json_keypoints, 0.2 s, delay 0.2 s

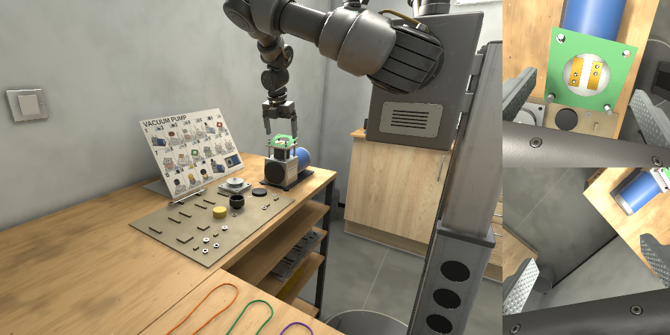R 338 -302 532, 0 0 -100, 53 85 1, 110. L 475 -35 211, -1 -27 -96, -100 3 0, 102. Base. Camera -8 886 444, 53 -78 -34, -83 -56 0
{"right": {"points": [337.6, -302.7, 651.9, 303.7, -357.3, 531.5, 372.5, -247.0, 532.3]}, "left": {"points": [476.2, -2.8, 326.2, 414.4, -33.0, 210.6, 536.0, -36.8, 210.5]}, "base": [0.0, 0.0, 0.000]}

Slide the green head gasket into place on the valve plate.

{"right": {"points": [337.1, -302.5, 652.0, 303.3, -357.1, 531.6, 372.0, -246.8, 532.4]}, "left": {"points": [475.6, -5.8, 321.3, 414.6, -35.7, 205.2, 536.1, -39.2, 205.9]}}
